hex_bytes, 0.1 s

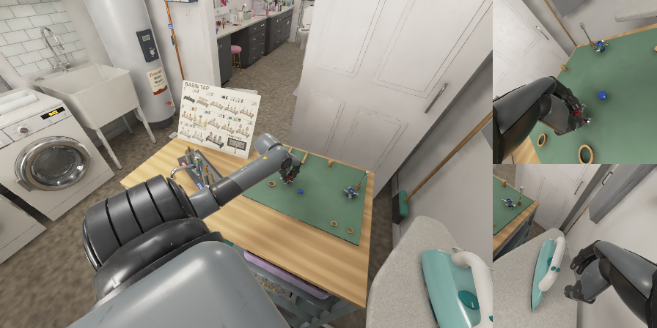R 525 437 9, 0 100 0, 69 0 73, 34, tips 17 21 123, 26 72 125, 6 72 125, -15 72 121. L 173 610 534, 1 100 1, -88 1 -47, 13, tips 17 -31 123, 25 -60 125, 6 -62 125, -13 -40 61. Base. Head 54 45. Camera 1546, 0 71 71, 100 0 0

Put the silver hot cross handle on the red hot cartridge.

800800800800800800A3E8008008008008008008008008008008008007FE7FE7D2800800800FF18008008008008008008008008008007F97F4800800800800800
